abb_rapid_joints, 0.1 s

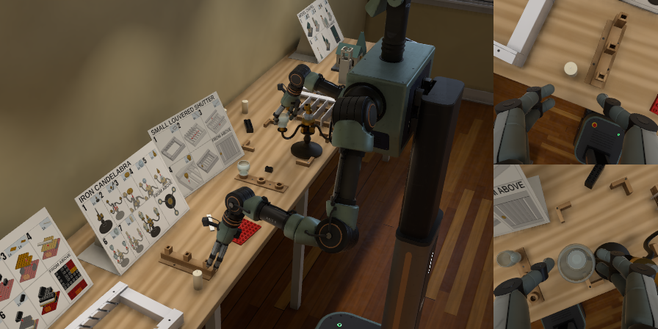R joints 16 24 89 18 -86 108, 567 -406 198, 32 -11 -94, -33 -94 -1, 63, tips 0 -41 146, 12 39 147, -12 39 147. L joints -14 31 108 19 -75 119, 421 399 128, 31 14 -94, 32 -95 -4, 63, tips 0 41 145, 12 -39 147, -12 -39 146. Torso joints 871. Base. Camera -362 1670 1424, 39 -74 -54, -88 -47 0
T_ROB_R: MoveAbsJ [15.6,23.8,89.0,17.7,-85.6,108.4], vmax, fine, tool0;
T_ROB_R: g_MoveTo 62.8;
T_ROB_R: Set_thumb [0.0,-40.8,145.6];
T_ROB_R: Set_index [11.5,39.3,146.9];
T_ROB_R: Set_middle [-11.5,39.0,146.8];
T_ROB_L: MoveAbsJ [-14.1,30.9,108.3,18.7,-75.1,118.7], vmax, fine, tool0;
T_ROB_L: g_MoveTo 62.8;
T_ROB_L: Set_thumb [0.0,40.6,145.4];
T_ROB_L: Set_index [11.5,-39.3,146.7];
T_ROB_L: Set_middle [-11.5,-39.3,146.4];
Set_torso [870.9];
Set_base [0.0,0.0,0.0];

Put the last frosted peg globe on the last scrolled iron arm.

T_ROB_R: MoveAbsJ [16.6,24.8,91.9,18.7,-89.3,109.2], vmax, fine, tool0;
T_ROB_R: g_MoveTo 63.6;
T_ROB_R: Set_thumb [0.0,-41.1,145.6];
T_ROB_R: Set_middle [-11.5,39.5,146.8];
T_ROB_L: Set_thumb [0.0,40.8,145.4];
T_ROB_L: Set_index [11.5,-38.8,146.7];
T_ROB_L: Set_middle [-11.5,-39.7,146.4];
